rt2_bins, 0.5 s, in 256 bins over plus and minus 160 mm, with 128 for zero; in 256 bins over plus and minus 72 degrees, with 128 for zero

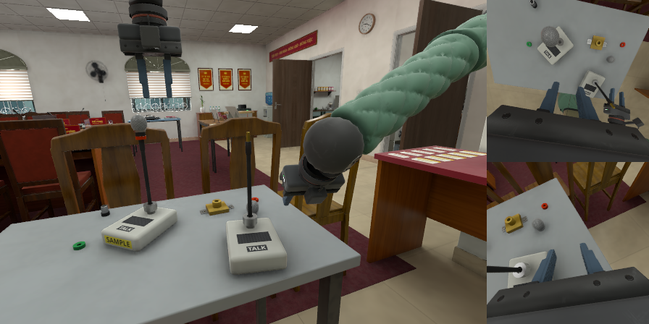R 651 -11 97, 68 -12 -72, -17 -98 0, 47. L 740 276 344, 0 0 -100, 0 -100 0, 34. Camera 205 247 316, 93 -27 -25, -28 -96 -3

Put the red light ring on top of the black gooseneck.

0 213 128 122 135 166 129 154 129 129 127 128 128 128 177
